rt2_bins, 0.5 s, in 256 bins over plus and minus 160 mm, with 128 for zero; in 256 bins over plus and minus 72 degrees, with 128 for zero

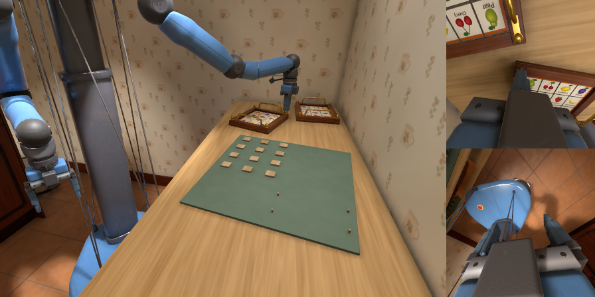R 159 -211 755, 0 0 -100, 0 -100 0, 94. L 205 818 859, 0 0 -100, 29 -96 0, 0. Base. Camera 945 -206 1233, -69 57 -44, 63 77 0

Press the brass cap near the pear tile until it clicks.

0 128 128 128 128 128 128 0 128 128 118 128 128 128 255 128 128 128
